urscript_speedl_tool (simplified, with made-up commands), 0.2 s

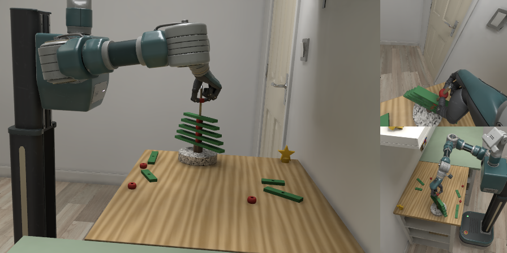R 49 198 1339, -17 97 20, 76 0 65, 8, tips 18 30 107, 18 62 108, 6 44 64, -10 42 57, -22 42 52. Base. Camera 409, 1 21 98, 100 -5 0

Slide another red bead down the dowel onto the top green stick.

speedl(in_tool([-0.034, 0.001, 0.122, 0.00, 0.00, 0.00]), a=5)
rq_move(255)
set_thumb([0.000, 0.000, 0.000])
set_index([0.000, 0.000, 0.000])
set_middle([0.000, 0.000, 0.000])
set_ring([0.000, 0.000, 0.000])
set_little([0.000, 0.000, 0.000])
set_base([0.000, 0.000, 0.00])
